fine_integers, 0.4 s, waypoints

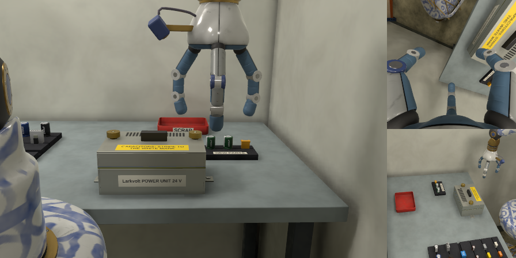R 324 -185 172, 0 -1 -100, 98 22 -1, 106, tips 0 -64 147, 52 30 147, -52 30 147. Base. Camera -151 -278 274, 93 25 -26, 26 -97 2
32403,-18546,17165,19657,24504,-104,10631,0,-6364,14704,5178,3015,14703,-5183,3007,14703,0,0,0

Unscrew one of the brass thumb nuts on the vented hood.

36070,-16798,17000,28161,13970,-36,7718,0,-5163,14704,3648,2106,14703,-3654,2096,14703,-9,2,0
